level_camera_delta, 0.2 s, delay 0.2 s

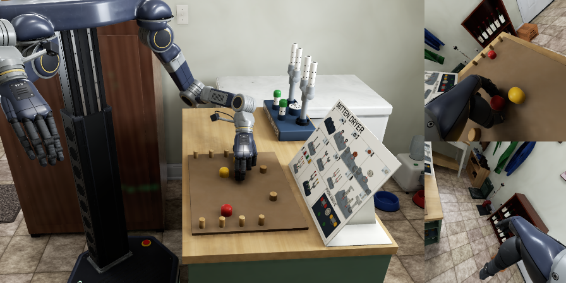R -343 386 682, 0 100 0, 69 0 -72, 96, tips 15 -12 123, 21 106 124, 4 106 125, -13 107 122, -28 104 102. L 99 726 1108, 0 100 0, 0 0 100, 44, tips 15 -17 124, 23 -76 126, 6 -76 125, -10 -41 66, -21 -39 60. Base. Camera 756, 0 48 88, 100 -1 0

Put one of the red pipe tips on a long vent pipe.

R500500500 L500501500500500500484t500493500i500511500m500509500r500500499l500500500 B500500500
